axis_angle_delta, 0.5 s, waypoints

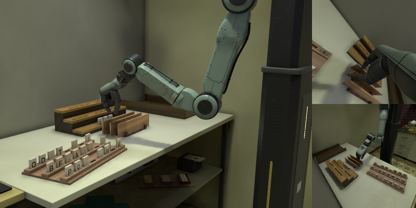R 614 101 134, 11 -25 -96, 99 10 9, 7, tips 19 38 148, 21 75 151, 8 52 90, -14 49 79. Base. Camera -456 1198 477, 59 -78 -20, -80 -60 1

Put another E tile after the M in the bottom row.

position: -13.4 9.6 -4.9; rotation: 0.97 0.24 0.10 15.2; gripper: 0.7; thumb: 0.0 0.0 0.0; index: -0.1 0.0 -0.1; middle: 0.0 0.0 0.0; ring: 0.0 0.0 0.0
base: 0.0 0.0 0.0
